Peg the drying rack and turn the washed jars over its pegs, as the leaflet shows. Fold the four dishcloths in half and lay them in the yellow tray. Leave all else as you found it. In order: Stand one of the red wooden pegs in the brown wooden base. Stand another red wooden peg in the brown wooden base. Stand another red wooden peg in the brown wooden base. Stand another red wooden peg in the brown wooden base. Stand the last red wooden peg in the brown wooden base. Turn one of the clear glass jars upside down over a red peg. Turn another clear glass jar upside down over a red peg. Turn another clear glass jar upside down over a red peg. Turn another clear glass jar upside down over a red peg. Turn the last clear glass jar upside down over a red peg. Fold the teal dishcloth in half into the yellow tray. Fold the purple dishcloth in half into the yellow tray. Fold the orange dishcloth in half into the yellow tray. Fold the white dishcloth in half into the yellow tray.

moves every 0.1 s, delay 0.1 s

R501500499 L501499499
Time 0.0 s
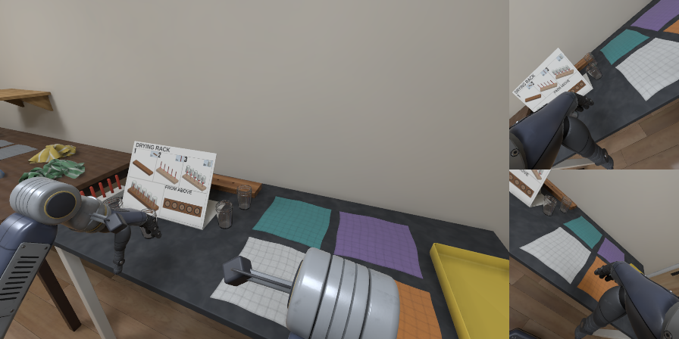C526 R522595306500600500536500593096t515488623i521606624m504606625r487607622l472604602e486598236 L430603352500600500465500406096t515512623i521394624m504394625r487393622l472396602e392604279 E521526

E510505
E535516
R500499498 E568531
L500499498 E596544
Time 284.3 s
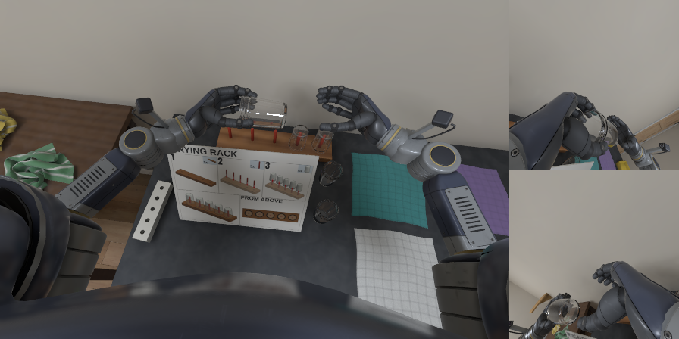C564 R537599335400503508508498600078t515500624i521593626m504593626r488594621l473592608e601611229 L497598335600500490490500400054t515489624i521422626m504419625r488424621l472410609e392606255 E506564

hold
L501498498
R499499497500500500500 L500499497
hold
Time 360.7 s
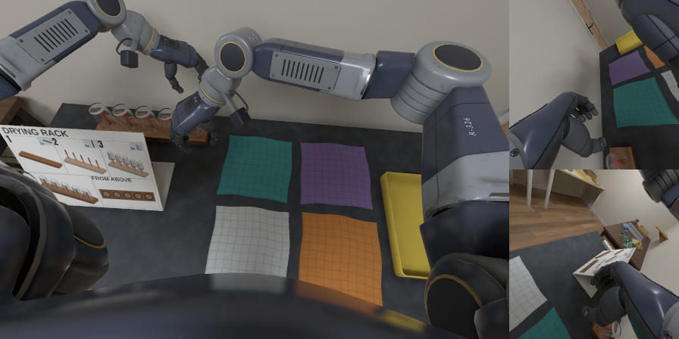C564 R468616322501600500404501471044t515518625i521576625m504576626r487577622l473579609e565563315 L456616368501600500404501472044t515483625i521424625m504423625r487423621l472421609e389559296 E506564

B507440465
B507439465
B507440466
B507443467
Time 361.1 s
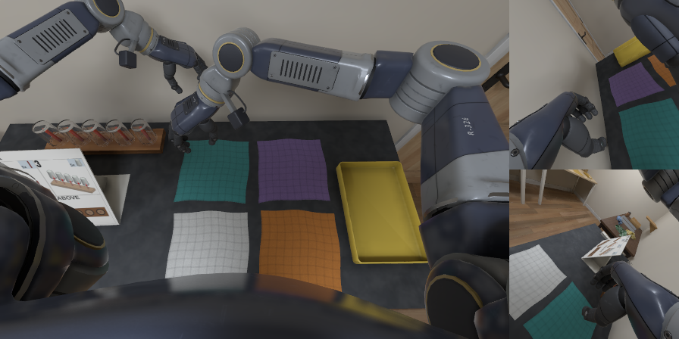C564 R466616321500600500404500471044t515518625i521576625m504576626r487577622l473579609e564563314 L454616367500600500404500472044t515483625i521424625m504423625r487423621l472421609e388559297 E506564

B506449470
B505457475
B504467481
B503479487
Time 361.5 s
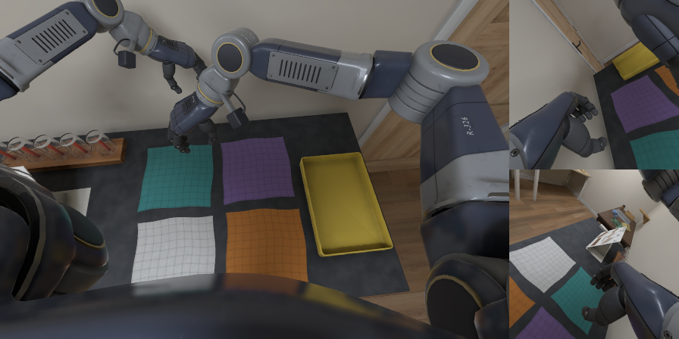C564 R465616321500600500404500471044t515518625i521576625m504576626r487577622l473579609e563563314 L454616367500600500404500472044t515483625i521424625m504423625r487423621l472421609e387559296 E506564

B502491494
hold
hold
hold
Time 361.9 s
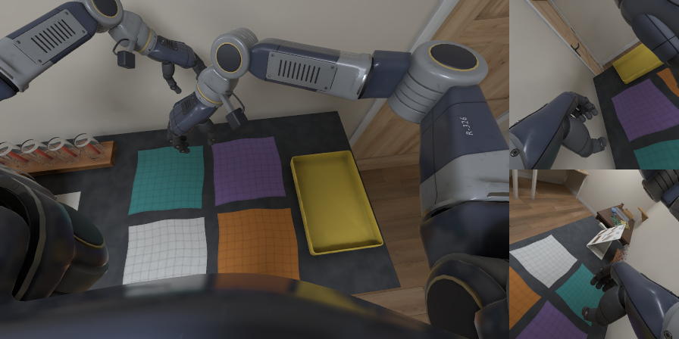C564 R465616321500600500404500471044t515518625i521576625m504576626r487577622l473579609e564563314 L454616367500600500404500472044t515483625i521424625m504423625r487423621l472421609e389559297 E506564

hold
hold
hold
hold
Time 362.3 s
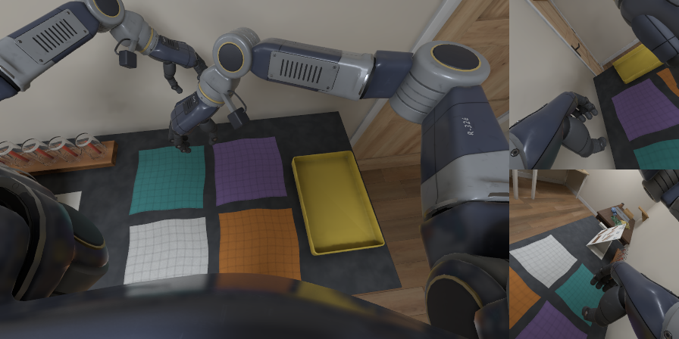C564 R466616322500600500404500471044t515518625i521576625m504576626r487577622l473579609e565563314 L455616367500600500404500472044t515483625i521424625m504423625r487423621l472421609e389559297 E506564

hold
hold
R501502499 L501502499
R503508499e500510500 L503508498e502509502
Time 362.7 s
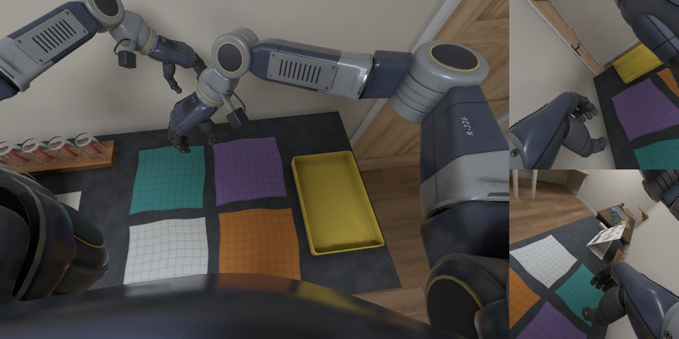C564 R466616322500600500404500471044t515518625i521576625m504576626r487577622l473579609e565563314 L454616368501600500404500472044t515483625i521424625m504423625r487423621l472421609e390559297 E506564

R503515499e500517500 L503514498e501516502
R502520499e499522500 L501519499e501522502
R500523499e499524500 L500523499e502524502
R500525498e499524500 L500525499e502525502
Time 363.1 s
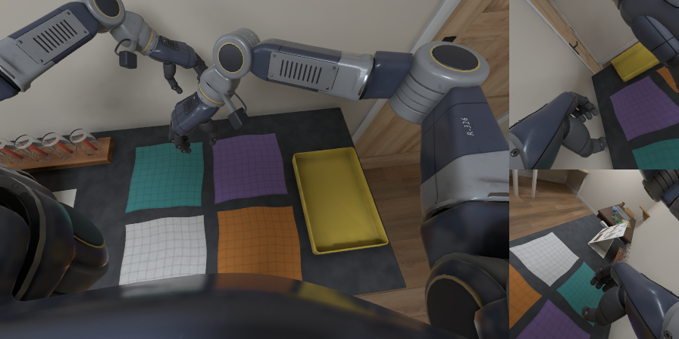C564 R466616322500600500404500471044t515518625i521576625m504576626r487577622l473579609e565562314 L454616368500600500404500472044t515483625i521424625m504423625r487423621l472421609e389558297 E506564

R501524498e499524500 L501524499e502524502
R501521498e500522500 L502520498e502522502
R501519499e499521500 L501519498e501521502
R502520499e499522500 L501520499e501522501
